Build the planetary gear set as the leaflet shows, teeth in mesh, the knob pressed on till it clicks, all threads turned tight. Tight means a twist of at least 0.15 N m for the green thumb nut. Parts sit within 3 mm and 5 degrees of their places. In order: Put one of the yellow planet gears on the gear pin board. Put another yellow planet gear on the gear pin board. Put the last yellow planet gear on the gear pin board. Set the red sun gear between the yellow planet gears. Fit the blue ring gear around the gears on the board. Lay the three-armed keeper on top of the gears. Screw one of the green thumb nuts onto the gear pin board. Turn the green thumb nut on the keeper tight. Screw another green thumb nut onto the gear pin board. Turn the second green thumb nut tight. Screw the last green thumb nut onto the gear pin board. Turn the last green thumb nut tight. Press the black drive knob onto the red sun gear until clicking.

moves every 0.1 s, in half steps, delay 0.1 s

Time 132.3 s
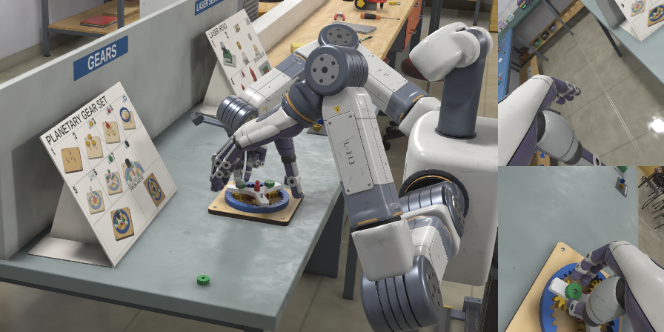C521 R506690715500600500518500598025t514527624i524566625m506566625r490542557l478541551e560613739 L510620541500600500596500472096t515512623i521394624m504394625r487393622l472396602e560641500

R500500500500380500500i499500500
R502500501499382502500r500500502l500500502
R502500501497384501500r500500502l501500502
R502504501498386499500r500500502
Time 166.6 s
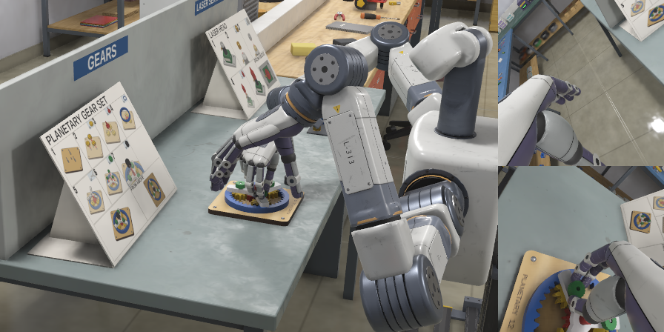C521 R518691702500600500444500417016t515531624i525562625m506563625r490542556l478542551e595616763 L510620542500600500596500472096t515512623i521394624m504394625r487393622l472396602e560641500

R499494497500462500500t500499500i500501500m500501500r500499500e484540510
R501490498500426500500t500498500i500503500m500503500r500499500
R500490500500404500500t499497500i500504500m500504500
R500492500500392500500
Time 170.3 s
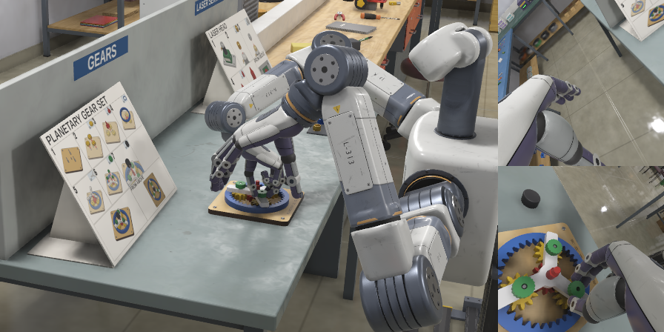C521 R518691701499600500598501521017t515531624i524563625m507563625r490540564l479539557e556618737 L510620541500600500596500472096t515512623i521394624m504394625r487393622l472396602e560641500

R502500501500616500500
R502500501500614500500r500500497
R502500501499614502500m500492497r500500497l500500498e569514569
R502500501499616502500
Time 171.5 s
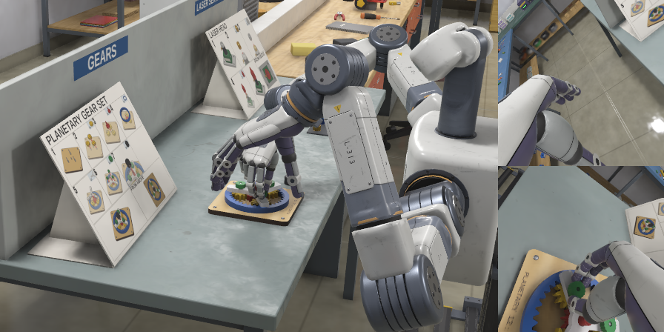C521 R518692702501600500449500414016t515531624i524562625m506562625r490542557l479541551e594616763 L510620542500600500596500472096t515512623i521394624m504394625r487393622l472396602e560641500

hold
hold
Rt502511497i499495499m500495498e502510505
R501498498500494500500t500502500i500499500m500499500
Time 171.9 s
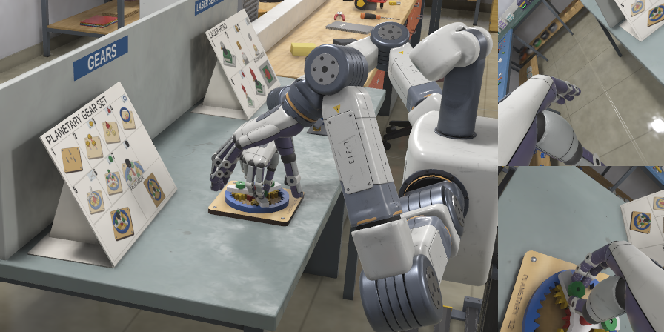C521 R518692702500600500444500417017t514531624i524562625m506562625r490542556l478542550e595616763 L510620542500600500596500472096t515512623i521394624m504394625r487393622l472396602e560641500

R500494500500462500500t500498500i500502500m500502500e484540510
R500490500502428501500t500497500i500504500m500504500
R500490500500404500500
R500494500500392500500
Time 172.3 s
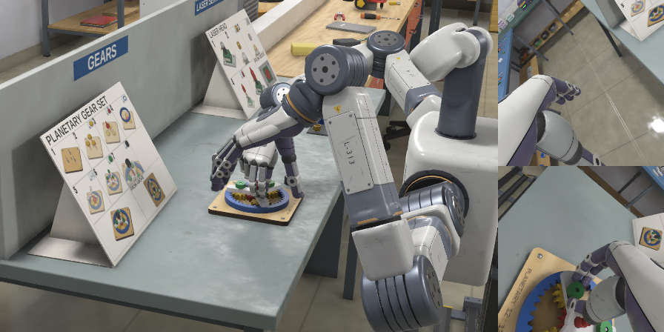C521 R518690702500600501467501406022t515528625i524565625m506565626r490542556l478542550e592623764 L510620542500600500596500472096t515512623i521394624m504394625r487393622l472396602e560641500

R498498499500384500500m500501500r500498502l500500502
R498500499501384498500r500498506l500499503
R499500497501384498500r500499505l501498506e408502442
R501500498501384498500r500500503l500499503e418490436
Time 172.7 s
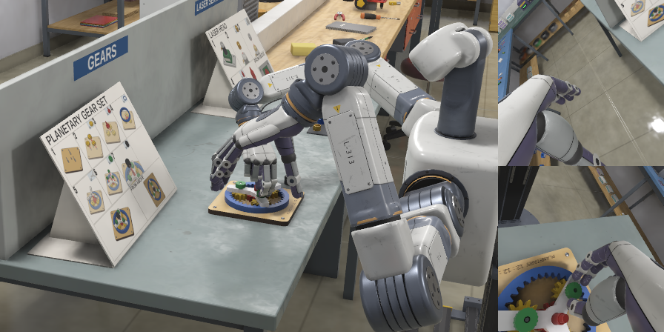C521 R518689702499600500544501410025t514527624i524567625m506567625r490541558l478541552e575627758 L510620542500600500596500472096t515512623i521394624m504394625r487393622l472396602e560641500

R500500500503384499500r500500502l501498503
R499502502503384499500r500500502l501499503e440490440
R499502502503384499500l501499504
R500500500503386499500r500500502l500500502e466458441
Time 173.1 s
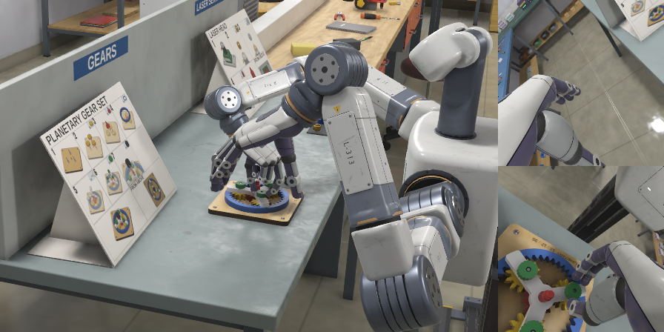C521 R518689701499600499596500473025t514527624i524567625m506567625r490541562l479539557e560626746 L510620542500600500596500472096t515512623i521394624m504394625r487393622l472396602e560641500

R500502500502384501500r500500502l500500501e480446448
R500502500504384502500r500500502l500500501e491440454
R502508501502384501500r500500502
R499510502502386501500e509472491
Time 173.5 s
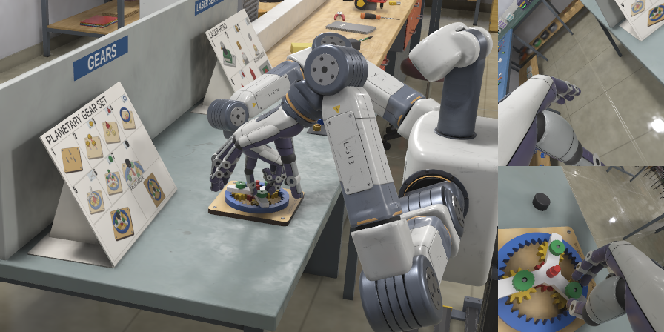C521 R518690701500600499585501552025t514527624i524567625m506567625r490541565l479539559e555617736 L510620541500600500596500472096t515512623i521394624m504394625r487393622l472396602e560641500

R499510502500414500500
R500504500500458500500
hold
hold
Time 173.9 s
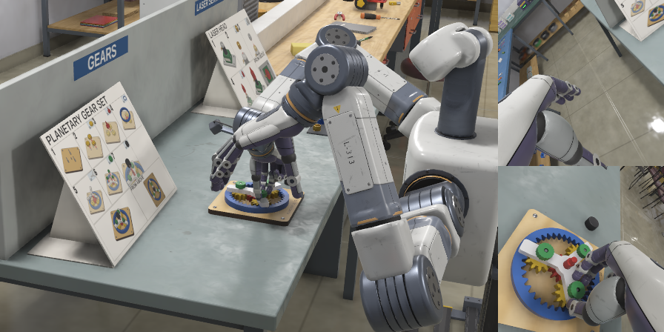C521 R518692701500600499541501591025t514527624i524567625m506567625r490541566l479539560e557614735 L510620542500600500596500472096t515512623i521394624m504394625r487393622l472396602e560641500

R500500500502502501500t501502500i500499500m500499500
R499498502502506501500t501506500i500495500m500495500
R499498502500514500500
R499500502500548500500t500501500i500495500m500495500
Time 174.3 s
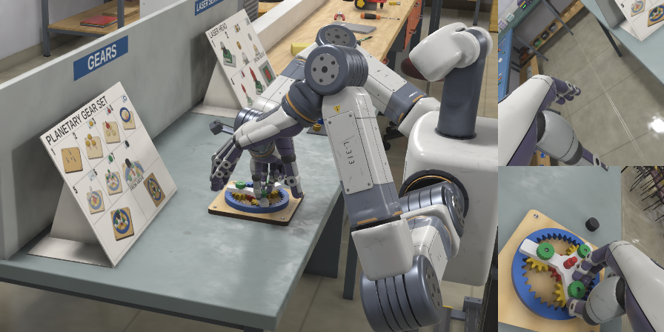C521 R518691701499600500542500591022t515528625i524565625m506565625r490541566l479539560e557614735 L510620542500600500596500472096t515512623i521394624m504394625r487393622l472396602e560641500

R500502500500584500500t500503499i500499499m500499499
R500502500500606500500t501510497i499497499m500496498r500500499l500500499e489518499
R500502500498612499500t503517495i499495498m500494497r500500497l501500497
R500500500498614499500t503519494i499492498m499491497
